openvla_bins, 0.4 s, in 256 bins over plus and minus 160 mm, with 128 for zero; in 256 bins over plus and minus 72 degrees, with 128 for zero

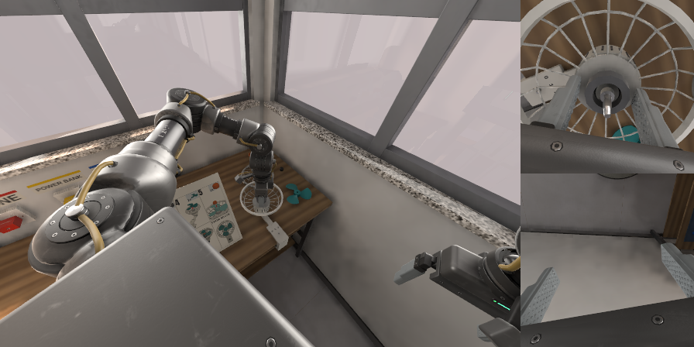R 312 224 301, 0 71 70, -77 -45 45, 110. L 5 103 733, 0 71 70, 3 -70 71, 56. Base. Head 40 45. Camera 706, 0 -71 -70

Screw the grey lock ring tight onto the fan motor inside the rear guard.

128 128 128 128 128 128 255 128 128 128 128 77 78 129 128 128 128 128 128
